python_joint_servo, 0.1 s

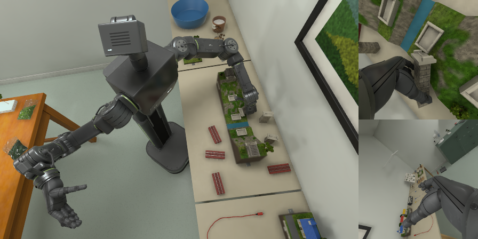R joints 126 135 -66 130 -81 67 -81, 264 -490 598, 88 47 -10, 44 -87 -22, 81, tips 13 -10 103, 18 89 104, 3 90 105, -11 90 102, -24 88 86. L joints 51 57 -81 85 53 -61 -17, 468 391 43, -19 64 -75, -56 55 61, 49, tips 13 2 105, 13 -81 105, 5 -37 63, -8 -34 55, -18 -33 50. Torso joints 883. Base. Camera 530 -290 1115, -33 29 -90, 80 59 -10
right.servo_j([2.206, 2.357, -1.150, 2.265, -1.417, 1.174, -1.406])
right.gripper.move(0.081)
right.move_thumb(0.013, -0.010, 0.103)
right.move_index(0.018, 0.089, 0.104)
right.move_middle(0.003, 0.090, 0.105)
right.move_ring(-0.011, 0.090, 0.102)
right.move_little(-0.024, 0.088, 0.086)
left.servo_j([0.881, 0.989, -1.418, 1.485, 0.930, -1.066, -0.296])
left.gripper.move(0.049)
left.move_thumb(0.013, 0.002, 0.105)
left.move_index(0.013, -0.081, 0.105)
left.move_middle(0.005, -0.037, 0.063)
left.move_ring(-0.008, -0.034, 0.055)
left.move_little(-0.018, -0.033, 0.050)
torso.move(0.883)
base.move(0.000, 0.000, 0.000)

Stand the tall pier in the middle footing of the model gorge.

left.servo_j([0.879, 0.983, -1.418, 1.471, 0.931, -1.059, -0.303])
left.gripper.move(0.042)
left.move_thumb(0.013, -0.002, 0.104)
left.move_index(0.013, -0.075, 0.105)
